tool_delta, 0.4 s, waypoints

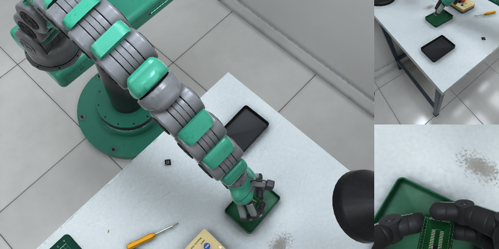R 173 1069 240, 47 84 -26, -26 -14 -95, 12, tips 0 -19 130, 12 2 129, -12 18 131. L 136 820 766, 5 64 -77, -100 0 -6, 126, tips 0 75 145, 12 -74 147, -12 -74 147. Camera 1963, -1 92 40, 100 1 0

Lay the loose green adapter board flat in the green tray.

R490495514500500500488t500504498i500499500m500493497
